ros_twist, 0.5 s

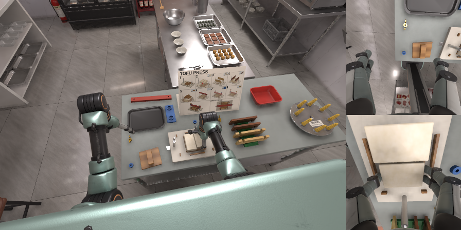R 435 -228 854, -1 2 -100, 100 0 -1, 83, tips 0 -52 145, 12 47 146, -12 47 146. L 449 195 1056, 0 0 -100, 0 -100 0, 126, tips 0 75 145, 12 -74 147, -12 -74 147. Base. Camera 122 -12 1689, 52 -9 -85, -17 -99 0

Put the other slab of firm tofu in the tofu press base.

right_twist: {linear: {x: 0.000, y: 0.000, z: -0.002}, angular: {x: 0.00, y: 0.00, z: 0.00}}
right_gripper: {position: 0.086}
right_thumb: {thumb_x: 0.000, thumb_y: -0.016, thumb_z: 0.000}
right_index: {index_x: 0.000, index_y: 0.014, index_z: 0.000}
right_middle: {middle_x: 0.000, middle_y: 0.014, middle_z: 0.000}
left_twist: {linear: {x: 0.000, y: 0.000, z: 0.000}, angular: {x: 0.00, y: 0.00, z: 0.00}}
left_gripper: {position: 0.126}
left_thumb: {thumb_x: 0.000, thumb_y: 0.000, thumb_z: 0.000}
left_index: {index_x: 0.000, index_y: 0.000, index_z: 0.000}
left_middle: {middle_x: 0.000, middle_y: 0.000, middle_z: 0.000}
cmd_vel: {linear: {x: 0.000, y: 0.000}, angular: {z: 0.000}}
